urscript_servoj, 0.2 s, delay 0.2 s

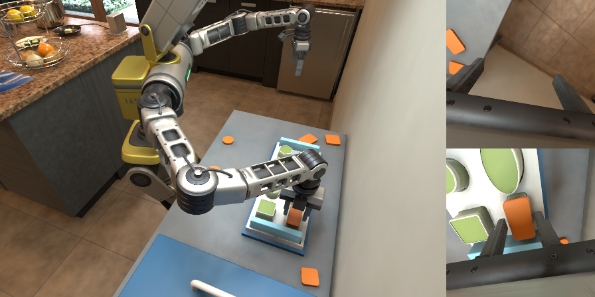R joints 86 65 -92 91 -92 84 -44, 460 -373 80, 0 0 -100, 94 -33 0, 45. L joints 98 41 -82 71 91 -105 31, 535 276 231, 0 0 -100, 0 100 0, 110. Torso joints 355. Base. Camera 266 -842 767, -3 74 -68, 100 4 0
servoj([1.5033, 1.1283, -1.6107, 1.5860, -1.5988, 1.4743, -0.7703]) # right
rq_move(150) # right
servoj([1.7130, 0.7098, -1.4240, 1.2374, 1.5965, -1.8323, 0.5406]) # left
rq_move(0) # left
set_torso([0.355])
set_base([0.000, 0.000, 0.0000])

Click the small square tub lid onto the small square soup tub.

servoj([1.5192, 1.1741, -1.5796, 1.4246, -1.5816, 1.5160, -1.0822]) # right
set_base([0.000, 0.000, -0.0002])
